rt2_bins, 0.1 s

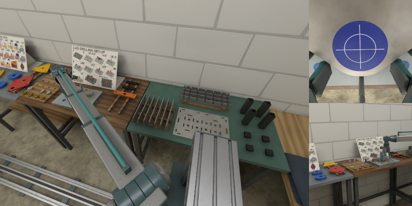R 779 -469 49, 0 0 -100, -100 -2 0, 91. Base. Camera -22 93 786, 20 -67 -72, -96 -29 0

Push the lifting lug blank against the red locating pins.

0 128 128 128 128 128 128 16 128 128 128
